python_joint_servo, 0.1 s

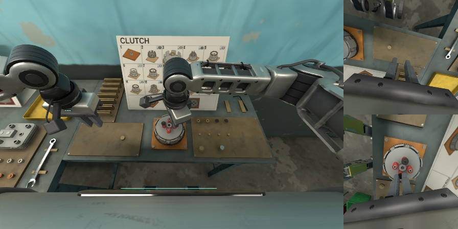R joints 69 19 -86 112 71 -95 160, 331 -11 92, 0 0 -100, 93 37 0, 8. L joints 64 71 -72 135 80 -92 62, 306 250 133, 0 0 -100, 1 100 0, 22. Torso joints 438. Base. Head 0 57. Camera 110 0 489, 54 0 -84, 0 -100 0
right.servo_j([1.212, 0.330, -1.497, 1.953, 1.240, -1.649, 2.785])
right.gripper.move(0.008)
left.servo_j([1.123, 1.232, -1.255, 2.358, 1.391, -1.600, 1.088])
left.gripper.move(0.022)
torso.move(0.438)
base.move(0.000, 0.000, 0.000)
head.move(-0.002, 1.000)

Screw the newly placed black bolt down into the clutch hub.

right.servo_j([1.213, 0.327, -1.501, 1.951, 1.240, -1.655, 2.787])
right.gripper.move(0.020)
head.move(0.000, 0.998)
